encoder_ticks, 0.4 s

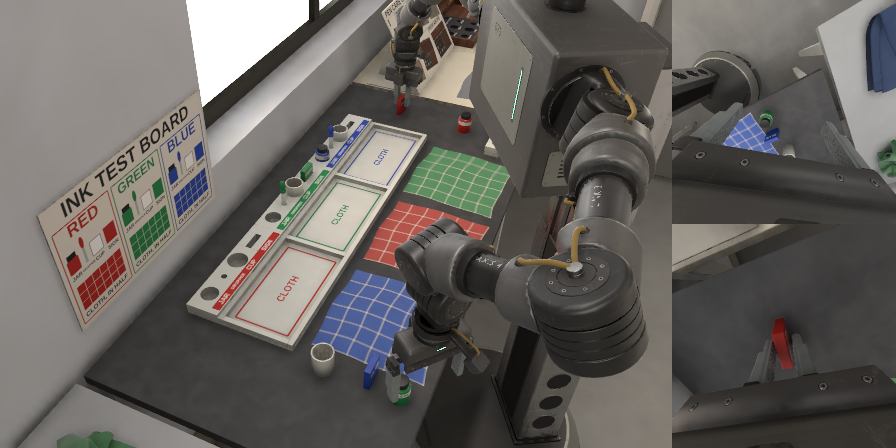R joints 22 82 -100 55 -14 27 30, 137 -800 41, 0 0 -100, -82 58 0, 24. L joints 101 67 -126 135 -68 -15 -97, 328 401 222, 0 0 -100, 94 33 0, 110. Torso joints 877. Base. Camera 535 998 1075, -8 -76 -65, -99 10 0
2299,2985,914,2674,1888,2356,2392,24,3198,2811,615,3579,1275,1882,941,110,877,0,0,2048

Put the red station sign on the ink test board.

2299,2985,915,2673,1887,2357,2391,16,3198,2811,615,3580,1275,1882,942,110,877,0,0,2048
